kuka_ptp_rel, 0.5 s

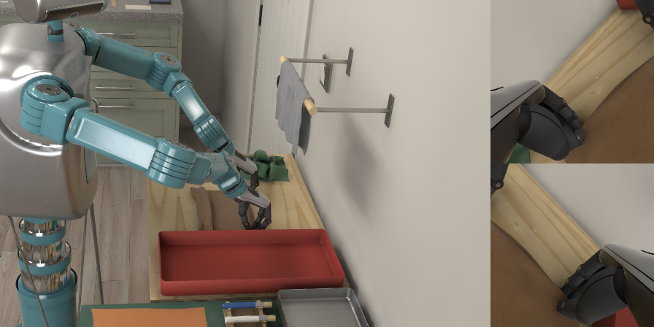R joints 85 29 -110 88 37 -52 83, 569 -128 15, 1 0 -100, 100 7 1, 4, tips 15 35 124, 21 52 125, 4 55 125. L joints 76 19 -97 83 33 -62 80, 565 57 13, 1 0 -100, -100 4 -1, 0, tips 16 -43 121, 21 -56 123, 4 -56 123. Torso joints 321. Base. Camera 262 -1662 1019, 15 87 -46, 99 -14 8

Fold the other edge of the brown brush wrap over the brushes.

R: PTP_REL {A1 -0.06, A2 0.39, A3 0.01, A4 0.75, A5 -0.38, A6 -0.29, A7 0.34}
R: GRIP(0.0)
R: SET_thumb({thumb_x 0.0, thumb_y 6.1, thumb_z 0.3})
R: SET_index({index_x 0.1, index_y -1.9, index_z -0.6})
R: SET_middle({middle_x 0.0, middle_y -3.2, middle_z -0.8})
L: PTP_REL {A1 -0.09, A2 0.17, A3 0.01, A4 0.54, A5 -0.24, A6 -0.32, A7 0.26}
L: SET_thumb({thumb_x -0.3, thumb_y -3.1, thumb_z -0.4})
L: SET_index({index_x 0.0, index_y 3.4, index_z -1.0})
L: SET_middle({middle_x 0.0, middle_y 3.2, middle_z -0.6})
